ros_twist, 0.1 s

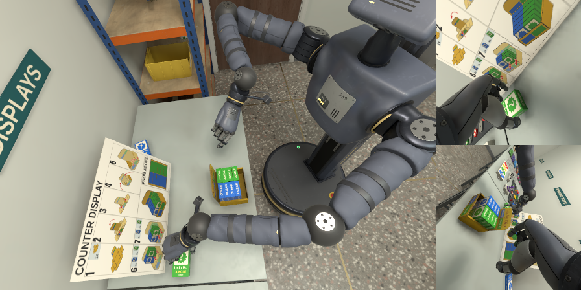R 497 -86 181, 46 -17 -87, 48 87 9, 44, tips 15 7 124, 15 87 125, 6 44 74, -10 40 66, -21 39 59. L 784 200 39, 12 32 -94, -94 35 0, 46, tips 15 -5 124, 15 -89 126, 6 -44 74, -10 -40 66, -21 -39 60. Base. Camera 595 310 829, -10 -49 -87, -92 37 -11

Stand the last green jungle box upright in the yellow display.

right_twist: {linear: {x: 0.000, y: 0.000, z: 0.000}, angular: {x: 0.00, y: 0.00, z: 0.00}}
right_gripper: {position: 0.043}
right_thumb: {thumb_x: 0.000, thumb_y: 0.000, thumb_z: 0.000}
right_index: {index_x: 0.000, index_y: 0.000, index_z: 0.000}
right_middle: {middle_x: 0.000, middle_y: 0.000, middle_z: 0.000}
right_ring: {ring_x: 0.000, ring_y: 0.000, ring_z: 0.000}
right_little: {little_x: 0.000, little_y: 0.000, little_z: 0.000}
left_twist: {linear: {x: 0.001, y: 0.003, z: -0.071}, angular: {x: 0.00, y: 0.00, z: 0.00}}
left_gripper: {position: 0.043}
left_thumb: {thumb_x: 0.001, thumb_y: -0.012, thumb_z: 0.000}
left_index: {index_x: 0.000, index_y: 0.000, index_z: 0.000}
left_middle: {middle_x: 0.010, middle_y: 0.000, middle_z: -0.011}
left_ring: {ring_x: 0.000, ring_y: 0.000, ring_z: 0.000}
left_little: {little_x: 0.000, little_y: 0.000, little_z: 0.000}
cmd_vel: {linear: {x: 0.000, y: 0.000}, angular: {z: 0.00}}
